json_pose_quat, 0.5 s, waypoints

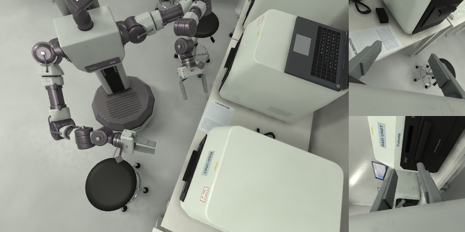R 657 92 952, 58 81 -2, 32 -25 -92, 42. L 477 370 926, 83 -5 -56, 2 -99 12, 104. Camera 820 73 1751, -31 18 -93, 39 92 4
{"right": {"position": [0.657, 0.092, 0.952], "rotation": [0.608, -0.710, 0.073, -0.346], "gripper": 0.042}, "left": {"position": [0.477, 0.370, 0.926], "rotation": [0.048, 0.882, 0.037, 0.468], "gripper": 0.104}}

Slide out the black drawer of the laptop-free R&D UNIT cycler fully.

{"right": {"position": [0.738, 0.169, 0.899], "rotation": [0.604, -0.698, 0.290, -0.251], "gripper": 0.040}}
